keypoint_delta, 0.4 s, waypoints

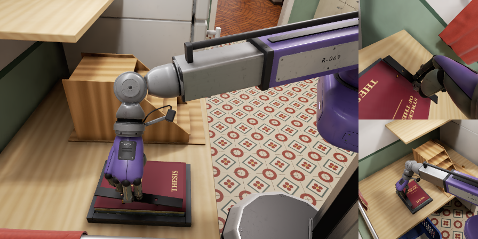R -76 487 351, 0 100 0, -2 0 -100, 5, tips 15 39 120, 23 56 121, 6 61 123, -8 29 64, -17 31 57. Base. Camera 576, 3 62 79, 100 -4 0

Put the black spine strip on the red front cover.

R500504503500500490501499500t501506498i500500500m500494498r500500499l500500501
